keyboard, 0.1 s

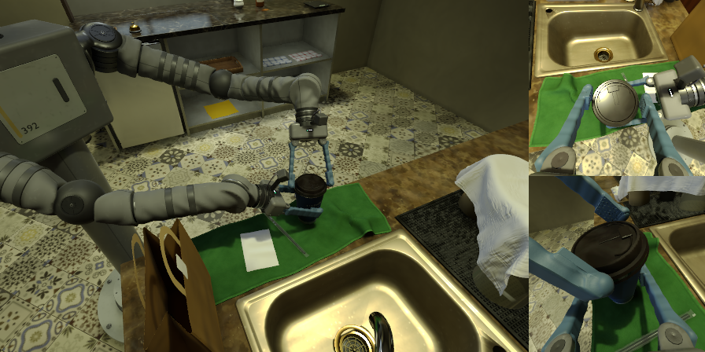R 121 612 535, 83 47 29, 33 0 -94, 72. L 116 528 533, 4 75 -66, -100 0 -7, 90. Camera 684, -1 69 73, 100 2 0

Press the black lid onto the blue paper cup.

R> x2 L> f2 x8
